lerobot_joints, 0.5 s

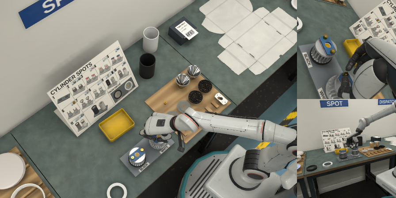R joints -23 -14 124 -5 38 -18, 491 217 90, -1 -1 -100, 89 46 -1, 6, tips 25 47 155, 25 87 157, 9 62 105, -14 57 94, -30 55 85. Torso joints 325. Base. Camera 214 678 1566, 26 -36 -89, -76 -65 4
{"j1.pos": -23.1, "j2.pos": -13.7, "j3.pos": 124.3, "j4.pos": -5.4, "j5.pos": 38.4, "j6.pos": -17.6, "grip.pos": 5, "thumb_x.pos": 24.7, "thumb_y.pos": 46.7, "thumb_z.pos": 154.7, "index_x.pos": 25.0, "index_y.pos": 87.0, "index_z.pos": 156.5, "middle_x.pos": 9.1, "middle_y.pos": 61.7, "middle_z.pos": 105.2, "ring_x.pos": -13.8, "ring_y.pos": 56.9, "ring_z.pos": 93.8, "little_x.pos": -30.0, "little_y.pos": 55.4, "little_z.pos": 84.8, "t1.pos": 325.2, "forward.pos": 0.0, "left.pos": 0.0, "turn_left.pos": 0.0}

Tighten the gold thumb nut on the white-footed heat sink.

{"j1.pos": -15.1, "j2.pos": -8.7, "j3.pos": 120.0, "j4.pos": 19.4, "j5.pos": 49.6, "j6.pos": -69.0, "grip.pos": 5, "thumb_x.pos": 24.8, "thumb_y.pos": 46.8, "thumb_z.pos": 154.8, "index_x.pos": 24.8, "index_y.pos": 86.1, "index_z.pos": 156.4, "middle_x.pos": 8.3, "middle_y.pos": 61.9, "middle_z.pos": 105.2, "ring_x.pos": -13.8, "ring_y.pos": 56.9, "ring_z.pos": 93.8, "little_x.pos": -29.7, "little_y.pos": 55.5, "little_z.pos": 84.9, "t1.pos": 325.2, "forward.pos": 0.0, "left.pos": 0.0, "turn_left.pos": 0.0}
